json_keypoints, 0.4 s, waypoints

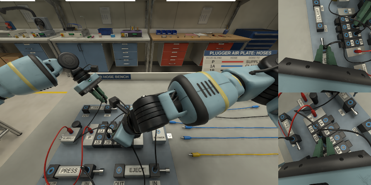R 385 83 75, 19 54 -82, 94 -34 -1, 12. L 548 173 99, -20 -55 -81, -94 35 -1, 12. Base. Head -1 41. Camera 212 -1 428, 76 -1 -65, -1 -100 0
{"right": {"points": [362.3, 18.7, 174.0, 370.0, 88.5, 75.4, 399.9, 77.6, 75.2]}, "left": {"points": [571.3, 238.2, 196.7, 532.8, 178.3, 98.8, 562.6, 167.2, 99.0]}, "base": [0.0, 0.0, 0.000], "head": [-0.014, 0.711]}

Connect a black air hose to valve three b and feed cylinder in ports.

{"right": {"points": [360.4, 13.7, 170.8, 373.8, 81.4, 72.1, 392.6, 74.6, 72.0]}, "left": {"points": [571.3, 238.2, 196.7, 538.3, 176.3, 98.8, 557.1, 169.3, 99.0]}, "base": [0.1, 0.0, 0.000]}
